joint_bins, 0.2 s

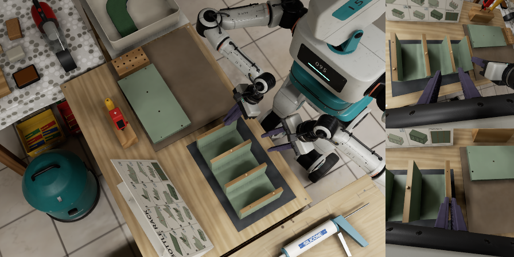R joints 99 32 -99 125 66 -95 -64, 449 -142 132, 47 -19 -86, -38 -92 0, 6. L joints 94 46 -74 124 89 -72 -110, 434 50 243, 33 -47 -82, -24 -88 41, 44. Torso joints 331. Base. Camera 937 314 1628, -22 -32 -92, -75 66 -5

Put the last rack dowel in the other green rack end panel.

128 128 128 128 128 128 128 34 128 128 128 128 128 128 128 87 128 128 128 128
